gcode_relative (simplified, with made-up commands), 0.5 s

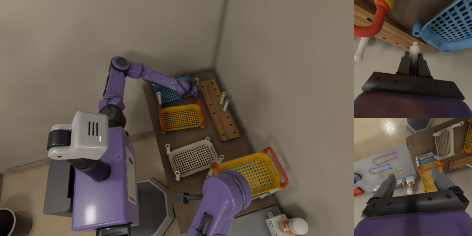R 389 -167 1399, 0 0 -100, 0 100 0, 94. L 518 574 942, 57 43 -70, -60 80 0, 21. Base. Camera 292 -225 2051, 5 47 -88, 99 -15 -2

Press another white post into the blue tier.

T2 G91 G1 X1.3 Y1.6 Z-33.0 A0.0 B0.0 C0.0 S0.0
